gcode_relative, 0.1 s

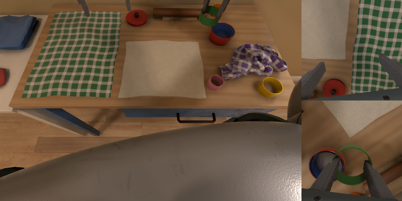R 622 -392 945, 1 0 -100, 84 54 0, 57. L 608 22 1042, 0 0 -100, 0 100 0, 128. Base. Head -13 66. Camera 114 -15 1348, 39 -9 -92, -22 -98 0

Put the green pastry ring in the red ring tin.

T1 G91 G1 X-7.3 Y-16.1 Z-1.2 A0.0 B0.0 C0.0 S61.6
